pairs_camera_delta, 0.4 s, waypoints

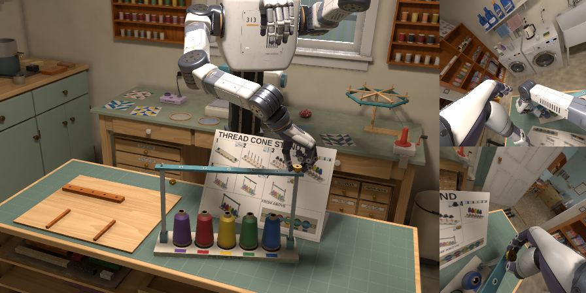R 216 56 1244, -2 92 40, 99 -2 11, 19, tips 14 29 124, 24 63 126, 6 64 125, -10 40 65, -21 39 59. L 131 -297 1193, -2 92 40, -16 -40 90, 96, tips 15 12 123, 21 -106 124, 4 -106 125, -13 -107 122, -28 -104 102. Base. Camera 840, 2 -92 -40

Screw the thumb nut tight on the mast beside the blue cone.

R: position x=+0 y=+0 z=+1 rotation rx=-0.4 ry=+31.7 rz=+13.7 grip=-16 thumb thumb_x=+3 thumb_y=+12 thumb_z=-3 index index_x=-1 index_y=-6 index_z=-2 middle middle_x=+0 middle_y=-6 middle_z=-2 ring ring_x=+0 ring_y=+0 ring_z=-4 little little_x=+1 little_y=+0 little_z=-4 | L: position x=+0 y=+0 z=+0 | base forward=+0 left=+0 turn_left=+0.0
